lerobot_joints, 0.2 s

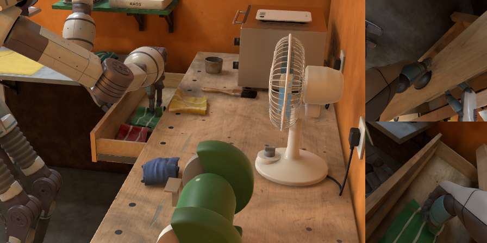R joints 79 -14 -92 73 57 -69 -2, 456 409 724, -1 -34 -94, 0 94 -34, 0, tips 22 50 151, 30 70 154, 6 69 152. L joints 61 88 -124 126 -85 -51 -35, 322 389 775, 95 -30 14, -9 16 98, 0, tips 83 -118 98, 33 -101 129, 7 -105 137. Torso joints 477. Base. Camera 956 -1598 1614, -16 89 -42, 98 18 1
{"right_j1.pos": 78.7, "right_j2.pos": -13.8, "right_j3.pos": -92.4, "right_j4.pos": 72.6, "right_j5.pos": 57.0, "right_j6.pos": -69.0, "right_j7.pos": -1.7, "right_grip.pos": 0, "right_thumb_x.pos": 22.3, "right_thumb_y.pos": 50.1, "right_thumb_z.pos": 151.3, "right_index_x.pos": 29.6, "right_index_y.pos": 69.5, "right_index_z.pos": 153.8, "right_middle_x.pos": 6.2, "right_middle_y.pos": 69.3, "right_middle_z.pos": 152.5, "left_j1.pos": 61.3, "left_j2.pos": 88.5, "left_j3.pos": -123.9, "left_j4.pos": 125.6, "left_j5.pos": -85.0, "left_j6.pos": -51.3, "left_j7.pos": -35.4, "left_grip.pos": 0, "left_thumb_x.pos": 83.4, "left_thumb_y.pos": -117.7, "left_thumb_z.pos": 98.2, "left_index_x.pos": 33.0, "left_index_y.pos": -100.7, "left_index_z.pos": 129.5, "left_middle_x.pos": 7.0, "left_middle_y.pos": -105.2, "left_middle_z.pos": 137.2, "t1.pos": 477.5, "forward.pos": 0.0, "left.pos": 0.0, "turn_left.pos": 0.0}

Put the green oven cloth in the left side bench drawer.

{"right_j1.pos": 78.8, "right_j2.pos": -14.5, "right_j3.pos": -92.5, "right_j4.pos": 71.7, "right_j5.pos": 57.1, "right_j6.pos": -69.3, "right_j7.pos": -1.8, "right_grip.pos": 0, "right_thumb_x.pos": 22.3, "right_thumb_y.pos": 51.1, "right_thumb_z.pos": 151.3, "right_index_x.pos": 29.6, "right_index_y.pos": 67.5, "right_index_z.pos": 152.8, "right_middle_x.pos": 6.2, "right_middle_y.pos": 69.6, "right_middle_z.pos": 152.8, "left_j1.pos": 61.4, "left_j2.pos": 88.9, "left_j3.pos": -123.9, "left_j4.pos": 126.0, "left_j5.pos": -84.8, "left_j6.pos": -50.8, "left_j7.pos": -35.8, "left_grip.pos": 0, "left_thumb_x.pos": 83.7, "left_thumb_y.pos": -117.7, "left_thumb_z.pos": 98.1, "left_index_x.pos": 32.5, "left_index_y.pos": -93.6, "left_index_z.pos": 127.6, "left_middle_x.pos": 6.9, "left_middle_y.pos": -104.1, "left_middle_z.pos": 136.5, "t1.pos": 477.7, "forward.pos": 0.0, "left.pos": 0.1, "turn_left.pos": 0.0}
